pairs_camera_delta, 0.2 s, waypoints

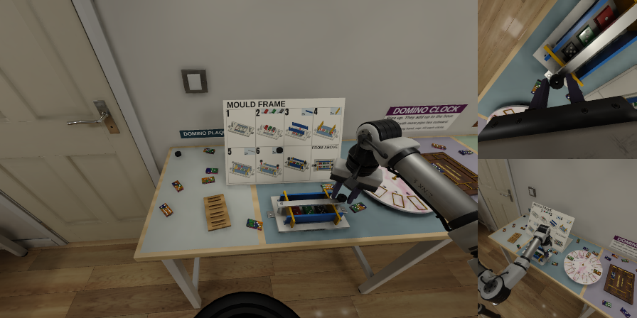R 313 114 572, 1 75 66, -89 -29 34, 33. Base. Head 6 41. Camera 1387, 0 -75 -66

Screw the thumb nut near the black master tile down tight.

position x=+0 y=+1 z=+1 rotation rx=+0.0 ry=-10.1 rz=-8.9 grip=-15 | base forward=+0 left=+0 turn_left=+0.0
